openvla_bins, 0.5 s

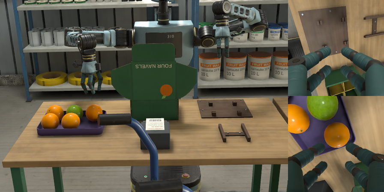R -236 -31 1829, 7 96 28, 42 -28 86, 34, tips 19 -26 132, 19 24 131, -19 24 131, -19 -24 131. L 377 -196 1897, 6 99 13, -18 14 -97, 16, tips 19 16 131, 19 -16 131, -19 -16 131, -19 16 131. Base. Camera 792, -3 -93 -36

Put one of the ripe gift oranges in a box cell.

128 150 139 128 139 137 172 128 121 128 128 135 128 128 134 128 128 121 128 128 128 128 128 128 128 37 128 128 128 128 128 128 128 128 128 128 128 128 128 128 128
